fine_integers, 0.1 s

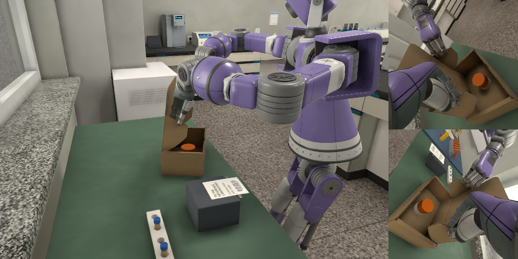R 454 -109 1102, 39 -4 -92, 13 99 2, 0, tips 14 39 124, 20 52 125, 4 54 125, -13 55 123. L 467 98 1106, 29 2 -96, -7 100 0, 0, tips 15 -40 124, 21 -53 125, 4 -53 125, -13 -51 122. Base. Camera 392 996 1455, 3 -92 -39, -100 -2 -1
45437,-10913,110204,1865,27280,-115,0,1385,3929,12374,1999,5174,12466,415,5376,12525,-1283,5509,12258,46657,9848,110627,-953,28439,147,0,1536,-3967,12406,2100,-5320,12471,438,-5261,12512,-1261,-5132,12183,0,0,0

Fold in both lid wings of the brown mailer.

43223,-10880,108163,1766,25276,21,0,1735,5899,11590,1999,4274,12066,439,4726,12268,-1180,4786,11950,44996,9807,109621,-1544,26846,-28,0,1736,-5971,11602,2020,-4350,12058,468,-4642,12207,-1159,-4534,11927,-11,8,1
